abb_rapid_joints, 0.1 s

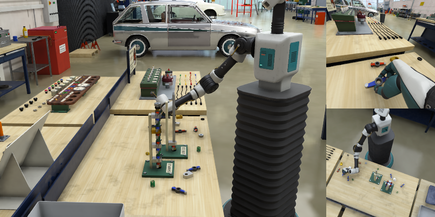R joints 7 39 52 1 -90 167, 216 -695 786, 7 -50 -87, -99 -13 0, 11, tips 15 27 124, 15 63 126, 7 44 68, -9 40 60, -21 40 54. Torso joints 411. Base. Camera 1644 929 1587, -63 -70 -32, -74 67 -1
MoveAbsJ [6.9,38.6,52.2,0.8,-90.4,166.6], vmax, fine, tool0;
g_MoveTo 11.3;
Set_thumb [15.3,27.1,124.5];
Set_index [15.3,62.7,125.8];
Set_middle [6.7,43.9,67.6];
Set_ring [-9.4,40.0,59.9];
Set_little [-20.8,39.8,54.1];
Set_torso [411.3];
Set_base [0.0,0.0,0.0];

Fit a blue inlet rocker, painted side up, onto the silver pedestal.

MoveAbsJ [4.5,39.3,58.8,1.3,-93.6,165.8], vmax, fine, tool0;
g_MoveTo 0.0;
Set_thumb [16.3,35.6,122.5];
Set_index [16.4,54.2,122.8];
Set_middle [6.7,43.9,65.5];
Set_ring [-9.5,41.1,59.0];
Set_little [-20.5,40.9,52.8];
Set_base [0.1,-0.1,0.0];
